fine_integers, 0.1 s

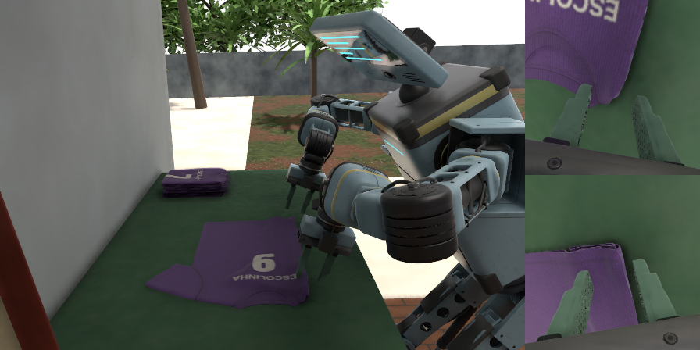R 398 -224 53, 33 -1 -94, -94 0 -33, 40. L 398 210 52, 33 -1 -94, -94 1 -33, 40. Base. Camera 495 1131 539, 0 -96 -27, -100 1 -3
39797,-22372,5274,-20370,20473,-3548,3964,39837,20987,5229,-20300,20531,-3566,3956,0,0,0

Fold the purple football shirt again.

39542,-22383,7084,-20520,20618,-3325,3964,39502,21037,7035,-20378,20628,-3330,3956,8,-2,0
